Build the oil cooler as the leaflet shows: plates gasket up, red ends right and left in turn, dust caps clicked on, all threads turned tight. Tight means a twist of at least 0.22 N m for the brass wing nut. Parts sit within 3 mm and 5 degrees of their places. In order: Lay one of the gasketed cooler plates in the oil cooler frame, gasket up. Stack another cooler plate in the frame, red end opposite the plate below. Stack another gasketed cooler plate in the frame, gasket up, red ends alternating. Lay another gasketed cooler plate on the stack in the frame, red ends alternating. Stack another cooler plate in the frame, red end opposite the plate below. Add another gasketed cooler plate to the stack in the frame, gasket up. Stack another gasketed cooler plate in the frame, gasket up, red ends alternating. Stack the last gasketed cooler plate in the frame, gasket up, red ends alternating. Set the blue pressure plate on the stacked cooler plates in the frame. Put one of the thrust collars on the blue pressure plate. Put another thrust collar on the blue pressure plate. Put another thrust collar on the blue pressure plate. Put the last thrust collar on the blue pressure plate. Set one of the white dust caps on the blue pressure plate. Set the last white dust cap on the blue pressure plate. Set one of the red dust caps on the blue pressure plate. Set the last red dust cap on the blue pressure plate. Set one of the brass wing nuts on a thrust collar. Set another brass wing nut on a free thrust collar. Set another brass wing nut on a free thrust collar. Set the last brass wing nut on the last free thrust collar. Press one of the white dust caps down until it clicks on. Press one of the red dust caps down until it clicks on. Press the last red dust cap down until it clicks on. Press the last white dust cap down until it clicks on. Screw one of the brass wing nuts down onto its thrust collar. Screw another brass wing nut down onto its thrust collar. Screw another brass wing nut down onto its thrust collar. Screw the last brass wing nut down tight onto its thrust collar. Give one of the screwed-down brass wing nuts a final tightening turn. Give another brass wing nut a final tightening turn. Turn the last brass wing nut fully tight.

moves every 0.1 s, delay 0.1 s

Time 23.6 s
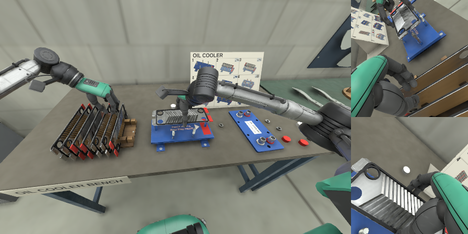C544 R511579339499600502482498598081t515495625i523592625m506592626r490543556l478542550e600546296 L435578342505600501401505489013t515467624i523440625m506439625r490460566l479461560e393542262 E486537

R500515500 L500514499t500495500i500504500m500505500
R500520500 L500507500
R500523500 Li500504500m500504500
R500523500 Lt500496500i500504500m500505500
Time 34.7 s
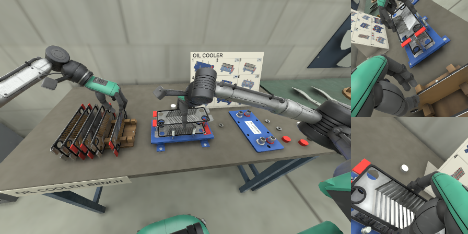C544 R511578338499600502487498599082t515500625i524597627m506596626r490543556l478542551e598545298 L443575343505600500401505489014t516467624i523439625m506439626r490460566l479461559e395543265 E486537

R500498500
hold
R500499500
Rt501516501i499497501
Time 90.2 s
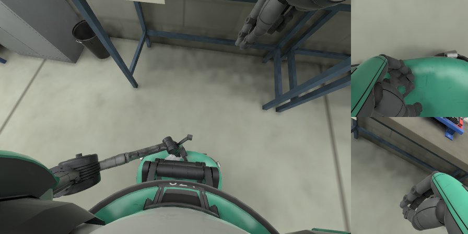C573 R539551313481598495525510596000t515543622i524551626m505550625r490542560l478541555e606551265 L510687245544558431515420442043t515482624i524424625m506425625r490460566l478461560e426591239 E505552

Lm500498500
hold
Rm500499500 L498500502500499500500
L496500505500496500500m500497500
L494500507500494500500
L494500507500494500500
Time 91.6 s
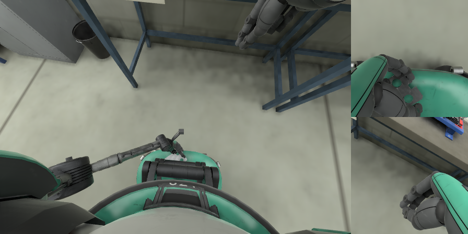C573 R539551313481598495525510596000t515543622i524551626m505550625r490542560l478541555e606551265 L504687253557558441527420447043t515483624i524424625m507425625r490460566l478461560e421589237 E505552

Lm499495501
hold
hold
L500492504t500497500m500499500e496498506
L500485510501502501500t500493499i500503500m500503499r500500498l501500499
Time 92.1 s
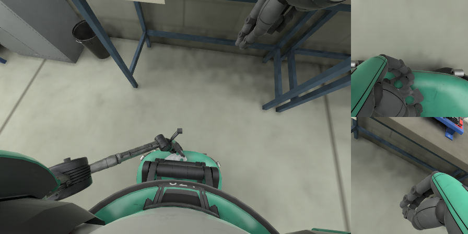C573 R539551313481598495525510596000t515543622i524551626m505550625r490542560l478541555e606551265 L503687253558558442528420447043t515483624i524424625m506425625r490460566l478461560e420589237 E505552

L500483516504510502500t501488498i500505499m500508498r500500497l501500497
L497487517508519505500t501489498i500506499r500500497
L496489520512527507500t500501501i500503501m500502501r500500501l500500501
Rt499501500 L495491521514532508500t500502501i500500501m500499501
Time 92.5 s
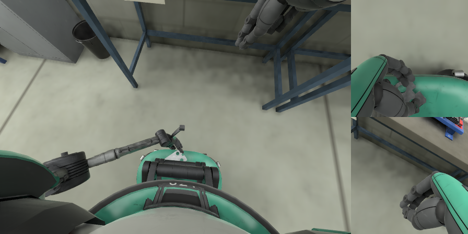C573 R539551313481598495525510596000t515543622i524551626m505550625r490542560l478541555e606551265 L502681260543566438521426436027t516471623i524429624m506430624r490460563l479461557e419588244 E505552

L496492520514534508500t500497500i500502500m500502500r500499500l500500501
L496493518514534506500t500499500i500504500m500503500r500500501l500500501e505495524
L496495516514534504500t500498500i500502500m500501500e502494522
L496496513513534502500t499502501m500500501e499493519
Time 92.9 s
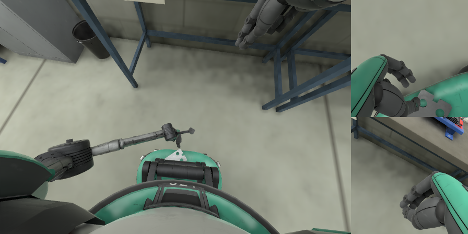C573 R539551313481598495525510596000t515544622i524551626m505550625r490542560l478541555e606551265 L499679268506581441491442419025t516472624i524431625m506432625r490460565l479461559e421586254 E505552

L498496509512534499500t500501500i500501500
L499496507511535497500t500495499i500503499m500503499r500500499l501500499
L499498504510535495500t500501500i500501500m500501500r500499500l501500500
L499498503509535494500t500496499i500501499m500502499r500500499l500500499
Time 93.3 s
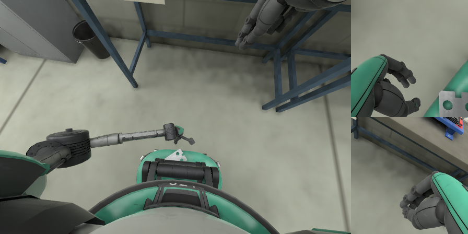C573 R539551313481598495525510596000t515544622i524551626m505550625r490542560l478541555e606551265 L497678273481590460450456425023t515471624i524433625m506433625r490460566l479461559e419583259 E505552

L499499501507535493500t499501501i500500501m500501501r500500501l500500501
L500499500506536492500m500501500e494487519
L500501498506536492500t500496499i500502500m500502499r500500499l500500499
L501501497506536493500t500497500i500504500m500504500r499500500l501500500
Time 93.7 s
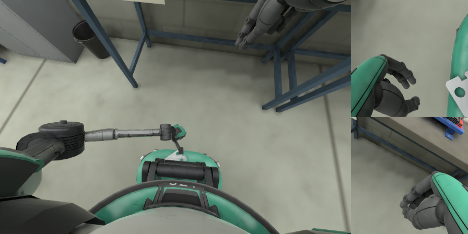C573 R539551313481598495525510596000t515544622i524551626m505550625r490542560l478541555e606551265 L497678274476595482414470458023t515471624i524433626m506434625r490460566l479461560e416578266 E505552

L501503494505536494500i500502500m500501500r500500499
L502503492505536496500t501494499i500503499m500503499r500500499l500500499
L503505489504537498500t500502500i500501500m500499500r500500501l500500501
L503507487504537499500t500496499i500503499m500503500r500499500l500500499e526488529
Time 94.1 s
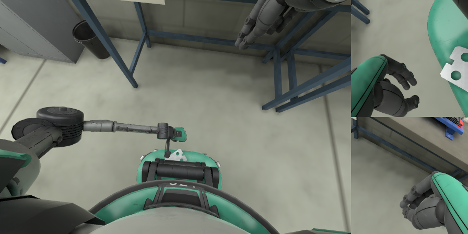C573 R539551313481598495525510596000t515544622i524551626m505550625r490542560l478541555e606551265 L498679272478598502403478506014t516466623i524437625m506437624r490460565l479461559e421574276 E505552

L504508484504537501500t499503501i500500501m500500501r500500501l500500501
L504510481504536503500t500498500i500501500
L505511480504533504500t501492498i499504499m500503499r500500498l500499498e532502507
L505512481504529504500t500502500i500501500m500500501r500500501l501500500e523509496
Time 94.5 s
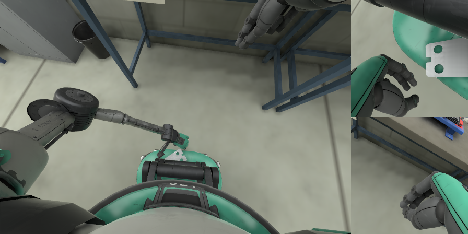C573 R539551313481598495525510596000t515544622i524551626m505550625r490542560l478541555e606551265 L500682266481597517416475548014t515467624i524438625m506438625r490460566l478461560e431571283 E505552

L504512483503521503500t500504501i500499500r500500501e514513489
L502513487501513501500m500499501r500500501l500500501e510512489
L501514490500506500500e505511488
L500513492e501512486
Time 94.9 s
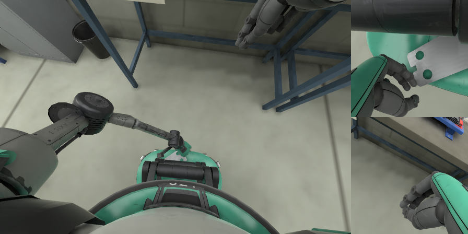C573 R539551313481598495525510596000t515544622i524551626m505550625r490542560l478541555e606551265 L501688260484595526437470572015t515468624i523438625m506438626r490460566l479461559e439576279 E505552

L500508495e499508489
hold
hold
hold
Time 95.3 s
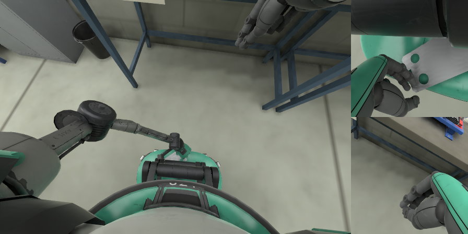C573 R539551313481598495525510596000t515544622i524551626m505550625r490542560l478541555e606551265 L501691258484595526438470572016t515469624i523438625m506438626r490460566l478461559e439578276 E505552

L501500500t500505500i500494501m500494500
L502500501t500511500i500489501m500489500
Lt500516500i500484500m500484500
L502499500t500518500i500483500m500482500
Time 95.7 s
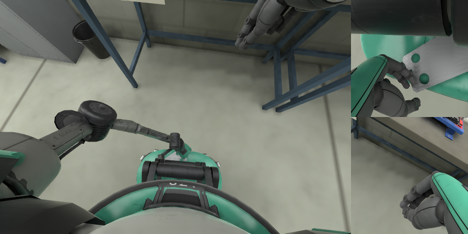C573 R539551313481598495525510596000t515544622i524551626m505550625r490542560l478541555e606551265 L502692258484595526437470572034t515478624i523430625m506428626r490460566l478461559e439578276 E505552

Lt500516500i500480500m500485500
Li500482500
Li500483499
Li501492499
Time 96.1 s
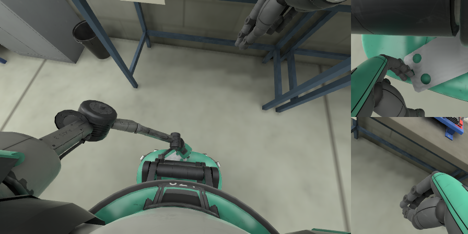C573 R539551313481598495525510596000t515544622i524551626m505550625r490542560l478541555e606551265 L502691258484595526437470572066t515493625i523412626m506413626r490460566l478461559e439578276 E505552

Li501497500
L500501500i501498500
Li501499500
hold
Li500499500
hold
hold
Li500499500
hold
Li501500500
hold
hold
Li500501500
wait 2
L499500500
L499499501
